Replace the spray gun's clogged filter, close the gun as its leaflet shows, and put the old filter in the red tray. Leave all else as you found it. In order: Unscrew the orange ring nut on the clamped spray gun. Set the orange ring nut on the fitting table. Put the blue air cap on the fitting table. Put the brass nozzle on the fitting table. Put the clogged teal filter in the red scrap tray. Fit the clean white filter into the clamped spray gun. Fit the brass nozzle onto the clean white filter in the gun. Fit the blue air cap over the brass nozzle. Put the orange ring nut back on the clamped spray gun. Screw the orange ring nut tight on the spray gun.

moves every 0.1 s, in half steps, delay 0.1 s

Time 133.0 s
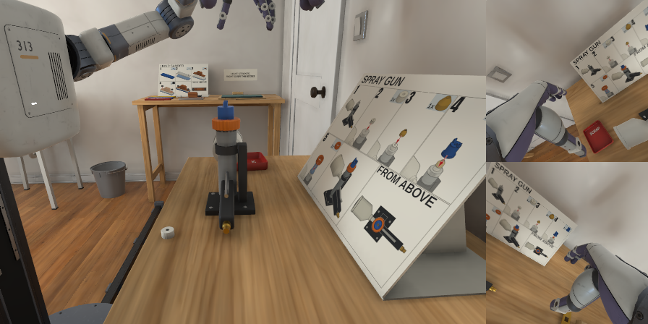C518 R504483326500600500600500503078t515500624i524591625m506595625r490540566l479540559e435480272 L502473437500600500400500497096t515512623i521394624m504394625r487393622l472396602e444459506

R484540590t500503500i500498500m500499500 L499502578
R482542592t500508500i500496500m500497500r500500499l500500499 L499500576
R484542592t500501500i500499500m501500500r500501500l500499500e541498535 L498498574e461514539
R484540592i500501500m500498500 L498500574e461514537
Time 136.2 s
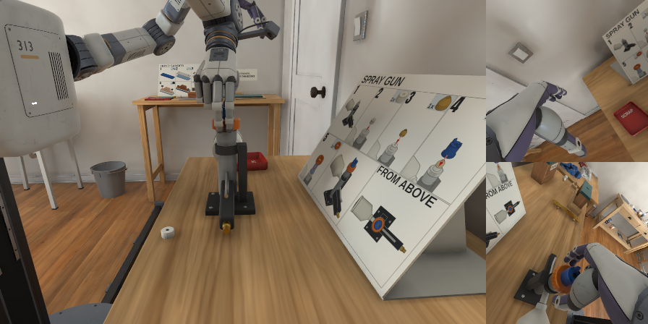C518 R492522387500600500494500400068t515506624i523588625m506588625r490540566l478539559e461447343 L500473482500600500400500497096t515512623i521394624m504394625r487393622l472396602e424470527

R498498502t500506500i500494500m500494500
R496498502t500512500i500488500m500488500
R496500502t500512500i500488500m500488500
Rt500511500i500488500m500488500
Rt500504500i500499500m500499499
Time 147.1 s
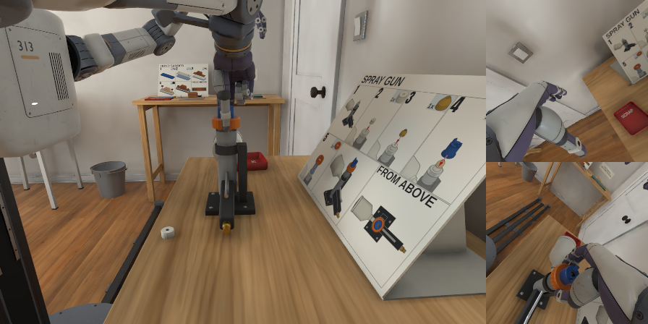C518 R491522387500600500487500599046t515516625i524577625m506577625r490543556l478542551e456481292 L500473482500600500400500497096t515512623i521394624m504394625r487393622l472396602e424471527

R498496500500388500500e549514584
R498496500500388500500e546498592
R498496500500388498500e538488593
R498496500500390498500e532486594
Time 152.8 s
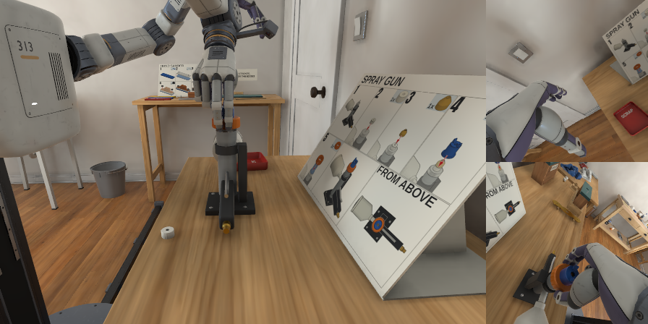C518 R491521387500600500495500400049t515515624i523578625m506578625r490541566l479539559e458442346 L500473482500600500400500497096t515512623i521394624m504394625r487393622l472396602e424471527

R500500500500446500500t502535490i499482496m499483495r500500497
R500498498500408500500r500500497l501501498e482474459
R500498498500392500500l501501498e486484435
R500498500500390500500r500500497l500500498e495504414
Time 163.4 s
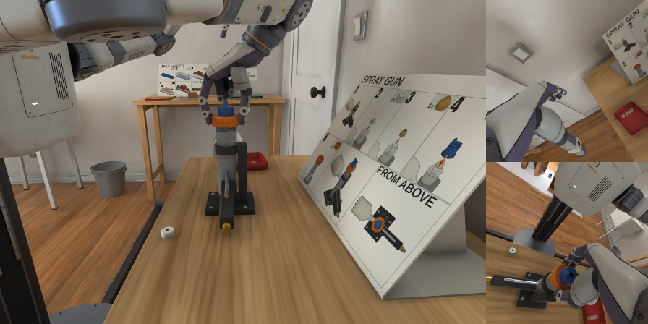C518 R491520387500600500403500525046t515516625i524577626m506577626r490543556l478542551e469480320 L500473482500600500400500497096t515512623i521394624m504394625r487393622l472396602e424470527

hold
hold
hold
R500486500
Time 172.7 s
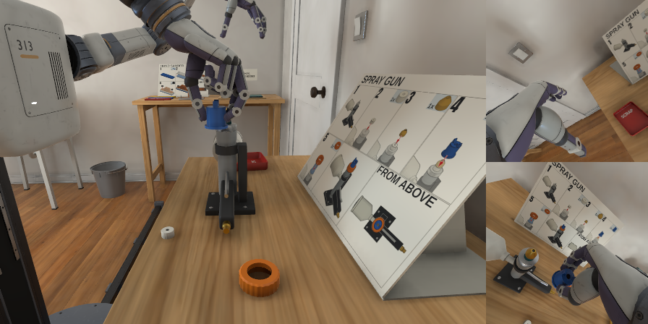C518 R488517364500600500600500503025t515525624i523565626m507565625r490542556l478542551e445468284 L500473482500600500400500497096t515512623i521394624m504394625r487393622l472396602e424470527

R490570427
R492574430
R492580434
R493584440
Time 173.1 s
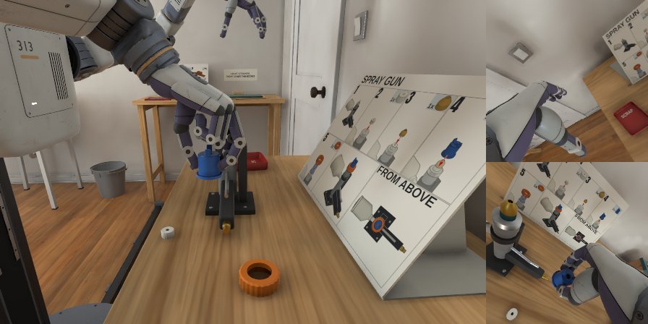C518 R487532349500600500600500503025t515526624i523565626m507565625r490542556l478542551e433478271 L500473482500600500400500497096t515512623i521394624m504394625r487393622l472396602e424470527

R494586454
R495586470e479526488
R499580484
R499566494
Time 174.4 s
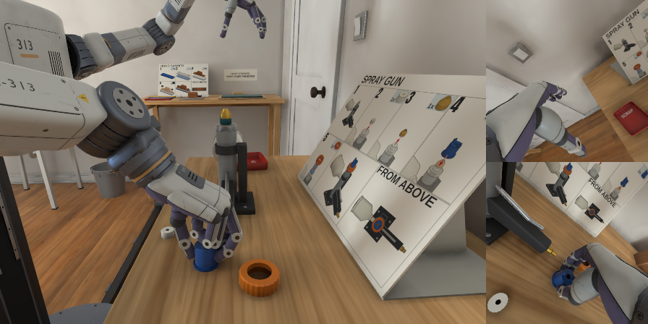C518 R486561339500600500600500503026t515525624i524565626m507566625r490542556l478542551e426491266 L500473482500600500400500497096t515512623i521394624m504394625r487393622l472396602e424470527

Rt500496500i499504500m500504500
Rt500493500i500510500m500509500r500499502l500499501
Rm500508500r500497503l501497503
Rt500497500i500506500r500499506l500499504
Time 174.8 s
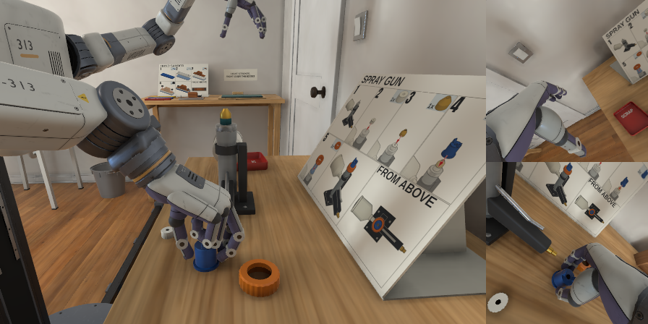C518 R486561339500600500600500503037t514520624i523572626m507572625r490541557l478541551e426491266 L500473482500600500400500497096t515512623i521394624m504394625r487393622l472396602e424470527

Rt501500500i500501500r500499504l500499503
Rr500500503l501499506
Rr500500502
R500490500t500501500r500500502
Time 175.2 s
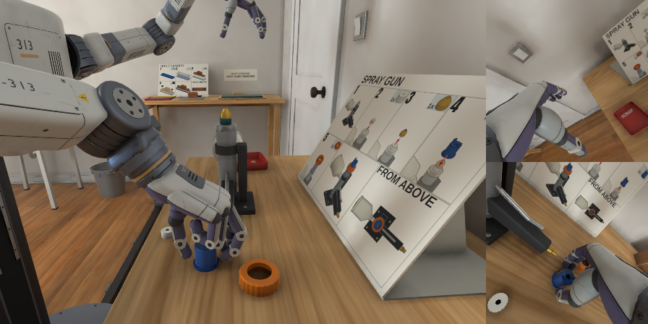C518 R486561339500600500600500503042t515518624i524575626m507575625r490540562l479539557e426491266 L500473482500600500400500497096t515512623i521394624m504394625r487393622l472396602e424470527

R500474500r500500502
R500456500r500500502
R500440502r500500502
R501426512
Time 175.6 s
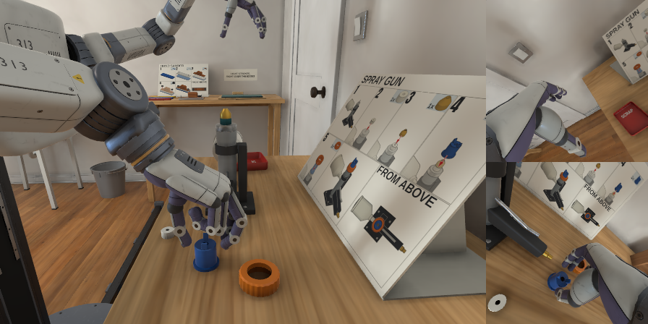C518 R486555340500600500600500503041t515519624i524575626m507575625r490540564l479539559e424490265 L500473482500600500400500497096t515512623i521394624m504394625r487393622l472396602e424470527

R502412526e517462511
R506408544e536454521
R509410557e551454532
R510416569e562450545
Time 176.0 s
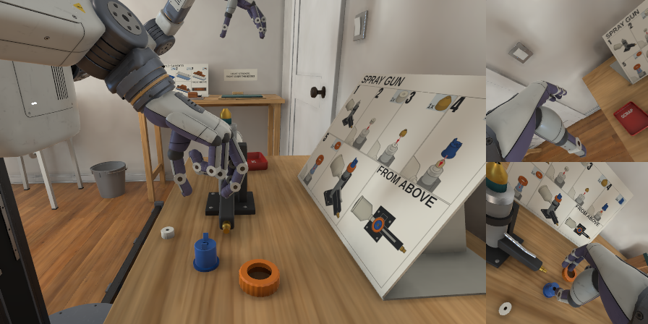C518 R486538345500600500600500503041t515519624i524575626m507575625r490540565l479539559e428482267 L500473482500600500400500497096t515512623i521394624m504394625r487393622l472396602e424470527

R511420575e565446553
R509426582e566444563
R509432586e564446571
R512440589e561450577
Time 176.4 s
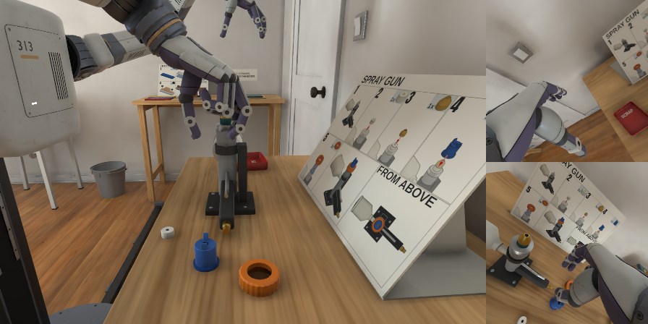C518 R488519363500600500600500503041t515519624i524575626m507575625r490540565l479539559e441471278 L500473482500600500400500497096t515512623i521394624m504394625r487393622l472396602e424470527

R514446593e555452584
R512460589
R509480576
R506508552
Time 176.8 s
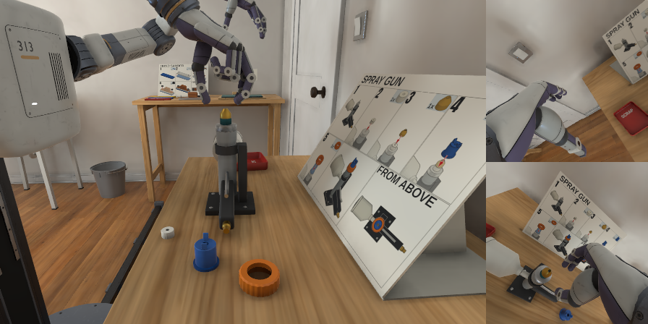C518 R490509382500600500600500503041t515519624i524575626m507575625r490540565l479539559e453461296 L500473482500600500400500497096t515512623i521394624m504394625r487393622l472396602e424471527

R504534526
R503544506
R500538500
R500526500
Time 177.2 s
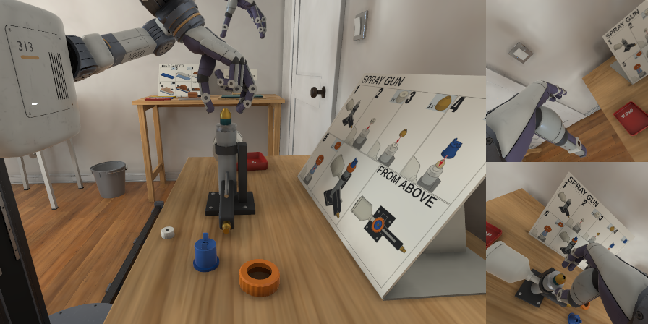C518 R491516387500600500600500503041t515519624i524575626m507575625r490540565l479539559e458463303 L500473482500600500400500497096t515512623i521394624m504394625r487393622l472396602e424471527

hold
hold
hold
hold
Rt500512500i500487500m500488500
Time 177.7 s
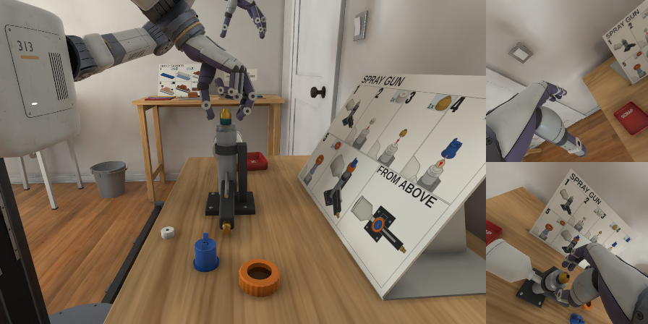C518 R491518387500600500600500503041t515519624i524575626m507575625r490540565l479539559e459464303 L500473482500600500400500497096t515512623i521394624m504394625r487393622l472396602e424471527

hold
Rt500512500i500487500m500488500
Rt500505500
Rt500504500m500496500
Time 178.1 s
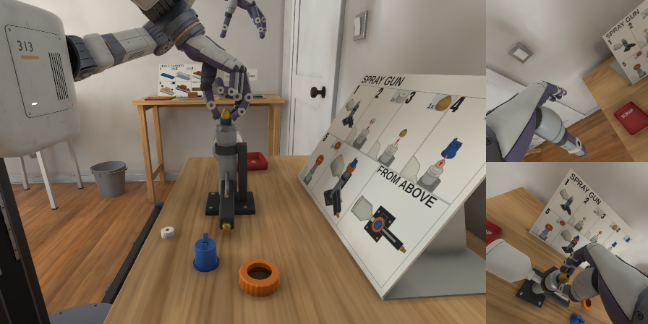C518 R491518387500600500600500503019t515530625i524563626m507564625r490540565l479539559e458464303 L500473482500600500400500497096t515512623i521394624m504394625r487393622l472396602e424471527

Rt500502499i499496499m500499499
Rt501507497i499495498m499497498r500501498l500501498
Rt501509497i499494498m499496498r500500497l500500497
R500498500t501510497l501500497
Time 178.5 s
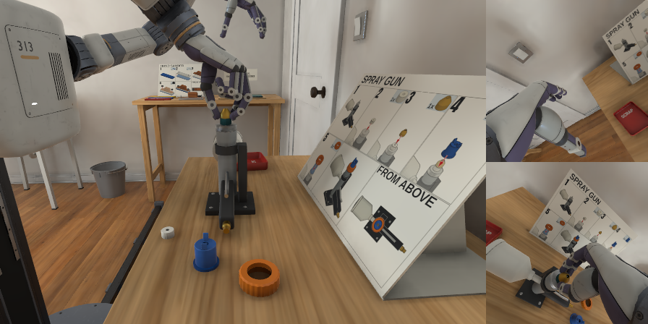C518 R491518387500600500600500503016t515531624i524560626m506562625r490540564l479539558e458464303 L500473482500600500400500497096t515512623i521394624m504394625r487393622l472396602e424471527

R498492500r500500497l501500497
R500480500t501511497i499493498m500495498r500500497
R500468500l500500498e492478501
R503462494r500500497l500500498
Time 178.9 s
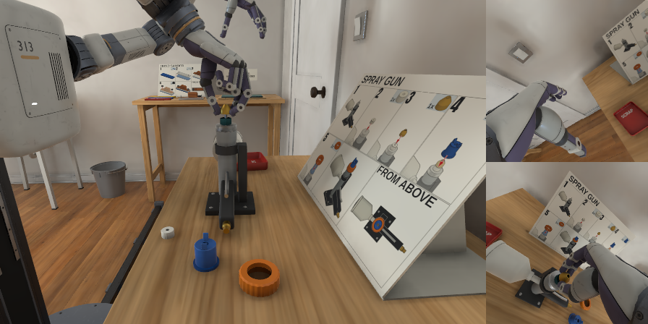C518 R491515387500600500600500503014t515532624i524560626m506562625r491540561l479539555e458463303 L500473482500600500400500497096t515512623i521394624m504394625r487393622l472396602e424471527

R513466483
R527486466r500501497l500501498
R544510446
R554534433
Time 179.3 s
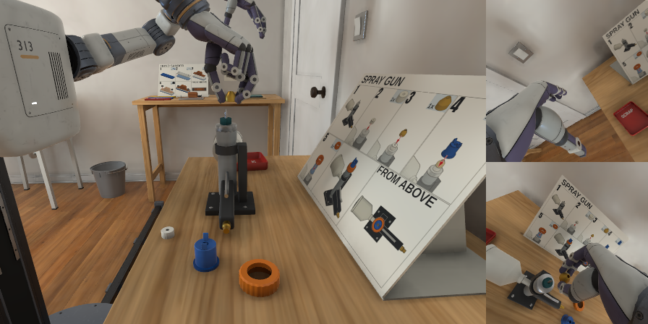C518 R495510382500600500600500503014t515531624i524559626m506561625r491540558l479540553e455461300 L500473482500600500400500497096t515512623i521394624m504394625r487393622l472396602e424470527

R558550429r499501499l500501499
R556562427e478540456
R554566431
R551570435r500502499l500501499
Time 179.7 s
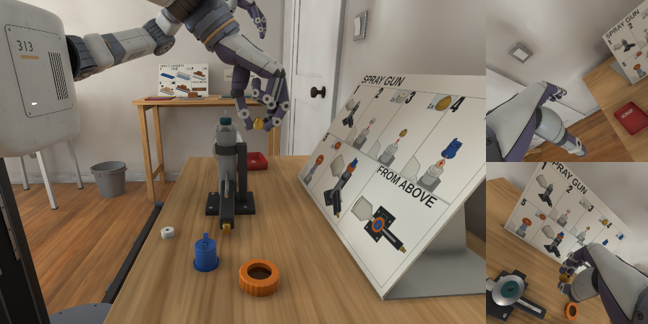C518 R507521367499600500600501503014t515531624i524559626m506561625r490541557l479541552e451470289 L500473482500600500400500497096t515512623i521394624m504394625r487393622l472396602e424471527

R549574438
R547580442
R544586448e493538485
R534590457e497534492
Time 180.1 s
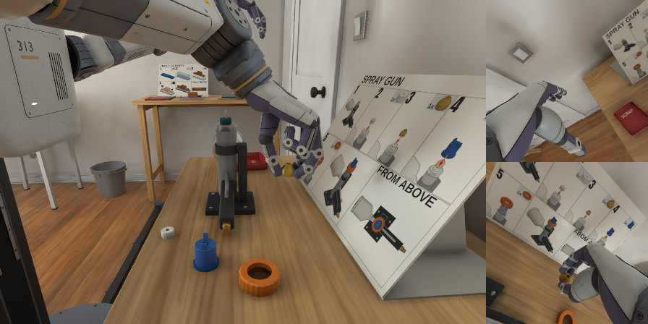C518 R518538354499600500600501503014t515531624i524559626m506561625r490543556l478542551e448479283 L500473482500600500400500497096t515512623i521394624m504394625r487393622l472396602e424471527

R523590470
R514586481
R505574492
R500556498
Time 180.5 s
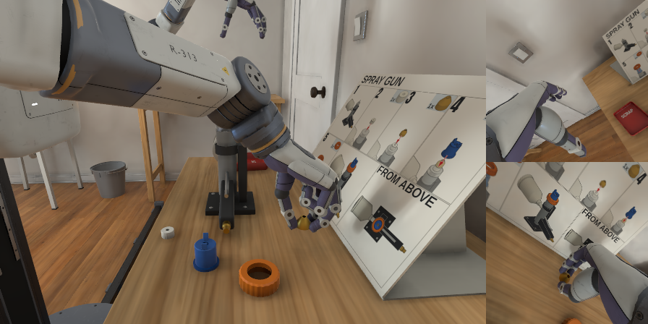C518 R523557348499600500600501503014t515531624i524559626m506561625r490543556l478542551e449487282 L500473482500600500400500497096t515512623i521394624m504394625r487393622l472396602e424471527

R498538502
R500520502
hold
R500502500
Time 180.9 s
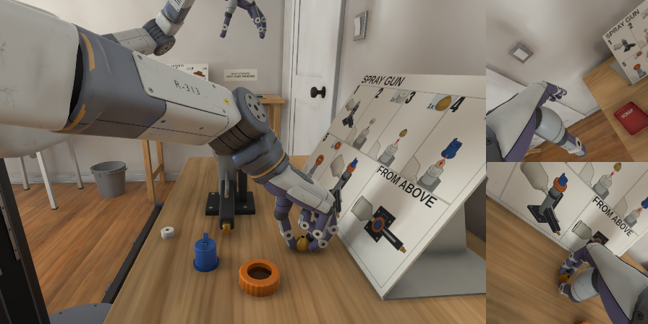C518 R523564348500600500600500503014t514531624i524559625m506561625r490543556l478542551e449492283 L500473482500600500400500497096t515512623i521394624m504394625r487393622l472396602e424471527

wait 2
Rt501506499i499497499m500498499
Rt501500500i500499500m500499500
Rt500498500i500502500m500502500
Rt500496500i500505500m500504500
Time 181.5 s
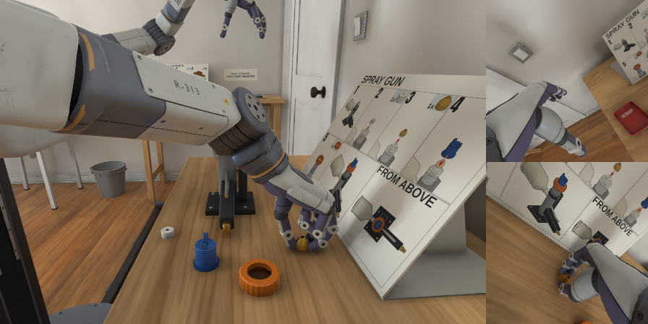C518 R523564348500600500600500503015t514530624i524559626m506562625r490543556l478542551e449492283 L500473482500600500400500497096t515512623i521394624m504394625r487393622l472396602e424471527

Rt500491500i501512500m500510500r500499502l500499501
Rt500489500i500515500m500509500r500497503l501497503
R500502500t501489500i500514499m500506500r500498506l500499504
Rt501492500i499510499r500499504l500499503
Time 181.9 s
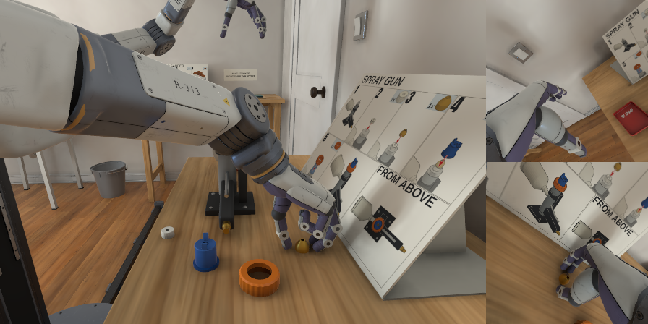C518 R523564348500600500600500503034t514522624i524570625m506571625r490541558l478540553e449492283 L500473482500600500400500497096t515512623i521394624m504394625r487393622l472396602e424471527

Rr500500503l500501504
Rt500501500i500499500r500500505l501499505
Rt500504500i500497501
Ri500496501
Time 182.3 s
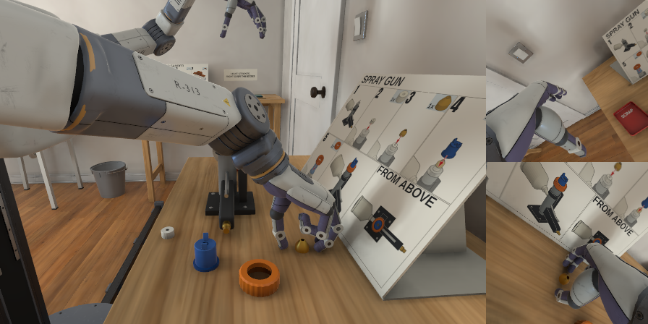C518 R523564348500600500600500503041t515518624i523576624m506571625r490540564l479540558e449492283 L500473482500600500400500497096t515512623i521394624m504394625r487393622l472396602e424471527

Ri500497500
Ri500499500m500499500
Rt500506500i500498500m500497500r500500499l500500499
Rt501510499i500496500m500495499r500500497l500500497
R500494500t501511498i500495499l501500497
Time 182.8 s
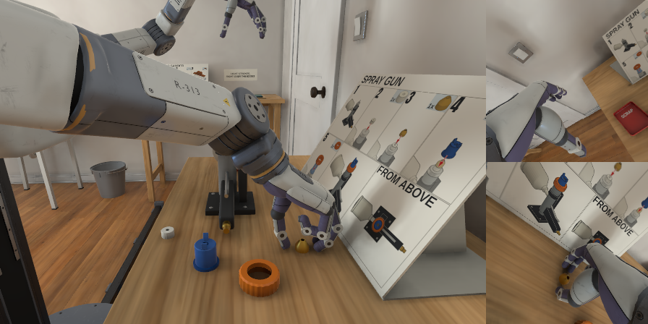C518 R523564348500600500600500503036t515522624i523574625m506571625r490540566l479539559e449492283 L500473482500600500400500497096t515512623i521394624m504394625r487393622l472396602e424471527

R502478500t500508498i500495499m500497499r500500497
R500456502t499493501i500501500m500504501r500500502l500500502e496472496
R495436506t499491502i500502501r500500502
R487422515l500500502
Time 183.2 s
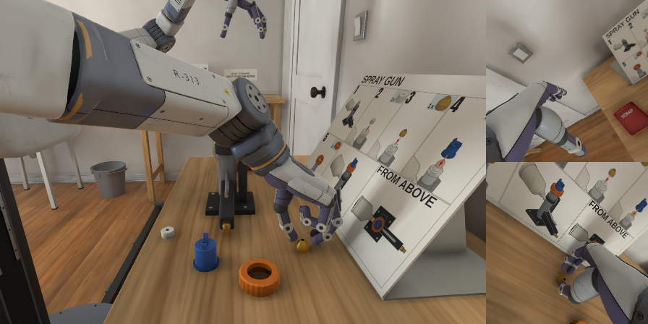C518 R523561348500600500600500503021t516532622i523569624m506567624r490540563l479539557e449489283 L500473482500600500400500497096t515512623i521394624m504394625r487393622l472396602e424471527

R478414526r500500502l500500501
R469412539
R464416547e505456512
R460422552
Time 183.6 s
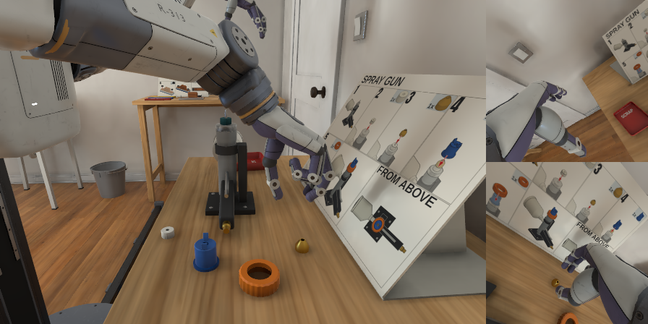C518 R518542354500600500600500503034t515523624i524571625m506571625r490540566l479539559e448482283 L500473482500600500400500497096t515512623i521394624m504394625r487393622l472396602e424471527

R458426554
R455430556
R453432558
R451436562e517454539
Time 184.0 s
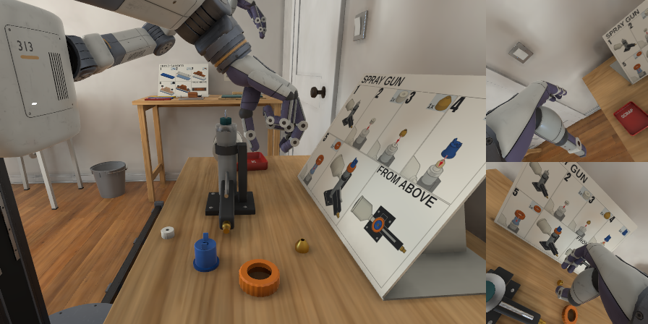C518 R509525365500600500600500503034t515522624i524571625m506571625r490540566l479539559e450474287 L500473482500600500400500497096t515512623i521394624m504394625r487393622l472396602e424471527

R449440565e518452543
R449448565e518458545
R449460563e518464549
R458480554e516472543
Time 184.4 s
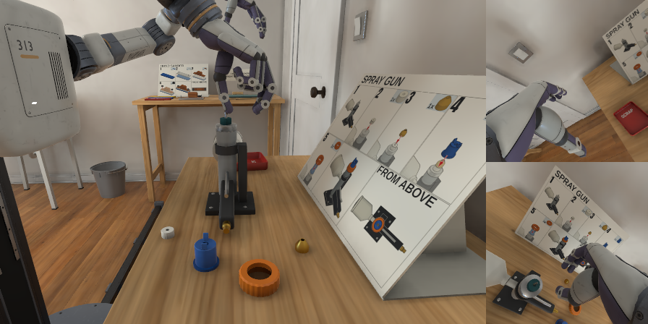C518 R498512378500600500600500503034t515522624i524571625m506571625r490540566l479539559e454464296 L500473482500600500400500497096t515512623i521394624m504394625r487393622l472396602e424470527

R471502537
R484524519
R493542507
R500546502
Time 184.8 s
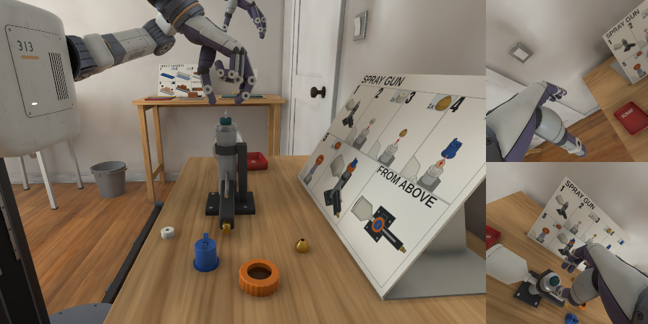C518 R491512387500600500600500503034t515522624i524571625m506571625r490540566l479539559e457461302 L500473482500600500400500497096t515512623i521394624m504394625r487393622l472396602e424471527

R502538500
R500524500
hold
R500502500
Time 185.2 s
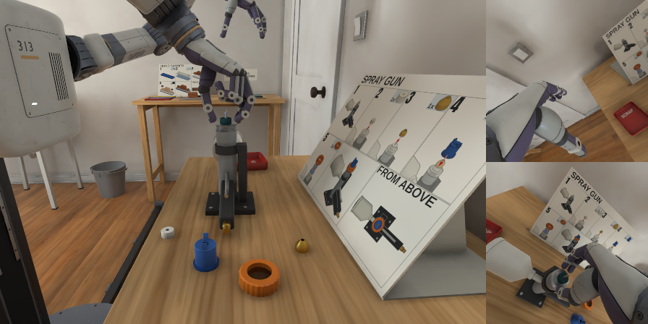C518 R491520387500600500600500503034t515522624i524571625m506571625r490540566l479539559e459465303 L500473482500600500400500497096t515512623i521394624m504394625r487393622l472396602e424471527

R500500500
hold
Rt500506500i500489500m500489500
hold
Rt500506500i500495500m500500499
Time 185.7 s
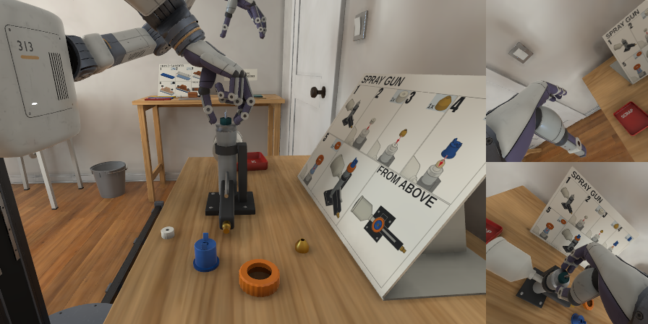C518 R491520387500600500600500503028t515525625i524566626m506570626r490540566l479539559e459465303 L500473482500600500400500497096t515512623i521394624m504394625r487393622l472396602e424471527

Rt500505500i500497500
Rt500504500
Rt500504500m500501500
Rt500504499i500497499m500496500r500500499
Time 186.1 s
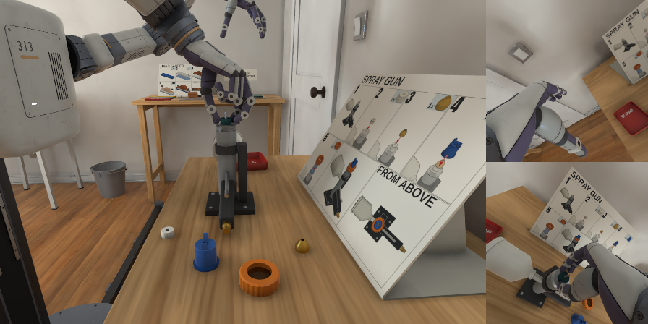C518 R491520387500600500600500503021t515531625i524562626m506570625r490540566l479539559e459465303 L500473482500600500400500497096t515512623i521394624m504394625r487393622l472396602e424471527

Rt501508497i499495498m500494499r500500497l500500498
R500498500t501506498m500495499l501500497
R500494500t501503499i499497499m500499500r500500497
R502482500i499496499m500500501r500500497l501501497
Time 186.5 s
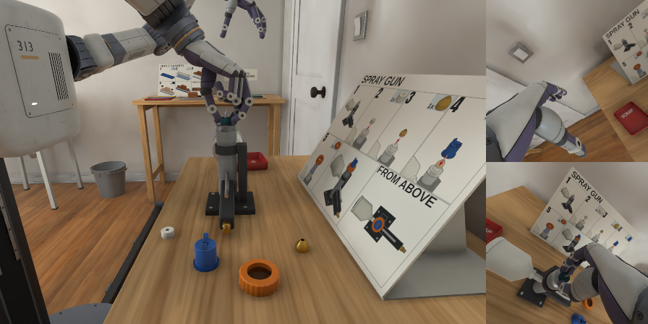C518 R491520387500600500600500503015t515533624i524561625m506565624r490540564l479539557e459465303 L500473482500600500400500497096t515512623i521394624m504394625r487393622l472396602e424471527

R502466500
R500456502t500504499m500499500r500500497
R501454508r499501498l500501498
R504464528e504474528
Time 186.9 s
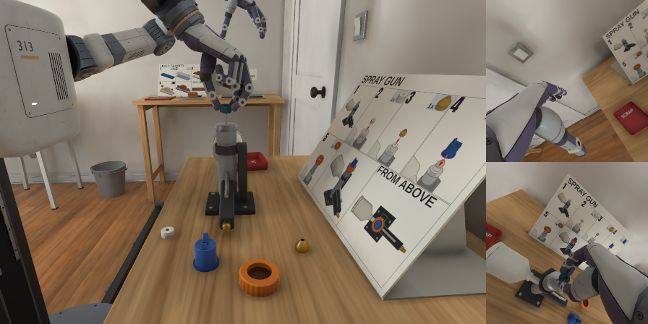C518 R491513387500600500600500503015t515533624i523560625m506565625r491540561l479540555e458462303 L500473482500600500400500497096t515512623i521394624m504394625r487393622l472396602e424471527

R509480555t501505499r499501499e517474555
R513500583t501506498i500496499m500498499r500501498
R517516599t501507498l500501499
R519528605m500497499r500501498l500501498
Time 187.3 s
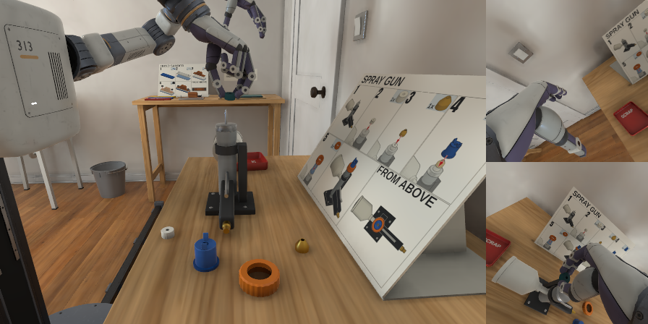C518 R493510401500600500600500503014t515533624i524560625m506565625r490541559l479541553e461458314 L500473482500600500400500497096t515512623i521394624m504394625r487393622l472396602e424470527

R517536603i499495499r500501498
R515540599t501508498m500496499e521516601
R515546599t501509497i499494498e515520599
R516550597t502510497r500501499e510528597
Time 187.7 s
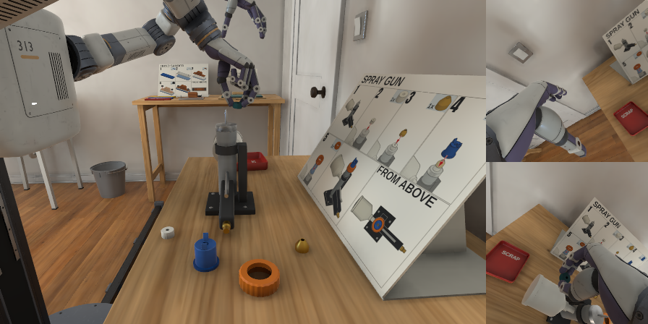C518 R496517423499600500600501503013t515534623i524559625m506565625r490542557l478542551e467461336 L500473482500600500400500497096t515512623i521394624m504394625r487393622l472396602e424470527

R516556595t502511497i499494498m500495498e510548593
R516562589e512580587
R513568583e509606580
R512578571e502610568
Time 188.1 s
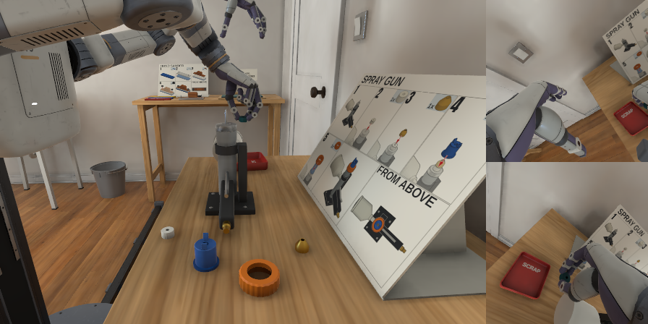C518 R499530443499600499600501503013t515534624i524559625m506564624r490543556l478542551e469472356 L500473482500600500400500497096t515512623i521394624m504394625r487393622l472396602e424471527

R509584555e495598555
R505578536e493574535 Le500500500
R503560516e495552512
R502538502t501508498m500496499e498536500
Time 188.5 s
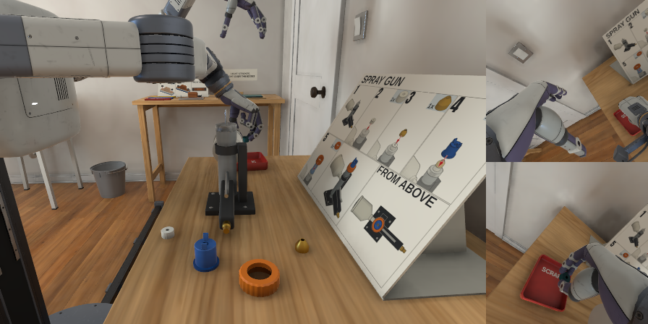C518 R501546453499600500600501503013t515534624i524559625m506564624r490543556l478542551e468492369 L500473482500600500400500497096t515512623i521394624m504394625r487393622l472396602e424471527

Rt501506499i499496499m500497499
hold
Rt501507498
R500500500
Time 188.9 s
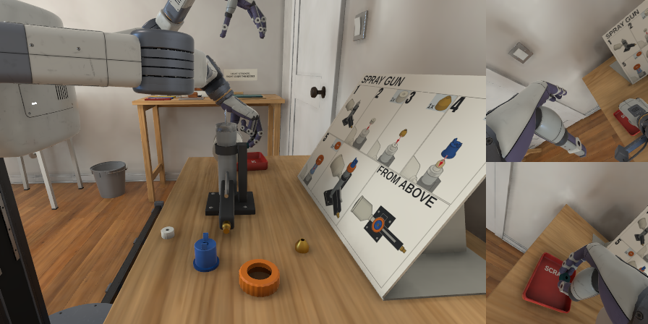C518 R501549453500600500600500503013t515533624i524559625m506564625r490543556l478542551e468496369 L500473482500600500400500497096t515512623i521394624m504394625r487393622l472396602e424470527

R502510500
R504526500
R504542500e496540498
R502552500e494550499
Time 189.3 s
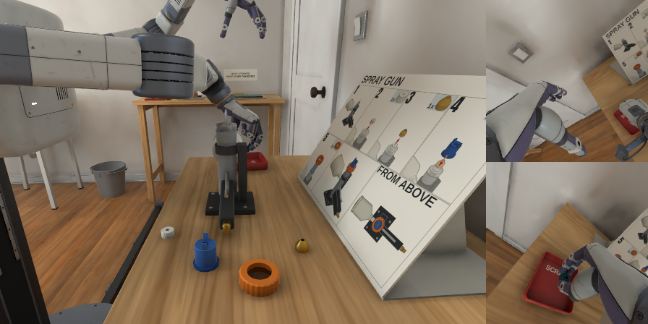C518 R502553453500600500600500503013t515534624i524559625m506564625r490543556l478542551e468498369 L500473482500600500400500497096t515512623i521394624m504394625r487393622l472396602e424470527

R502550500e494538499
R502536500e494526505
R500522500e496514502
hold
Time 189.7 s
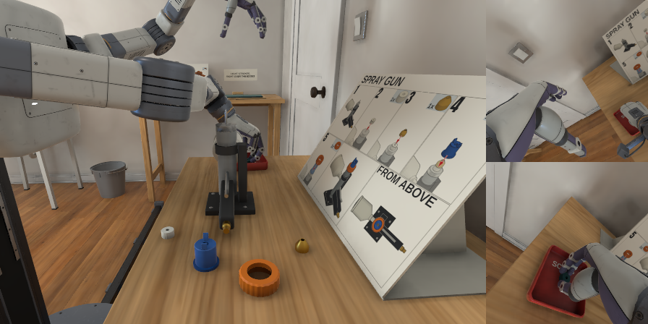C518 R502562453500600500600500503013t515534624i524559625m506564625r490543556l478542551e467506369 L500473482500600500400500497096t515512623i521394624m504394625r487393622l472396602e424470527

hold
R500502500
hold
hold
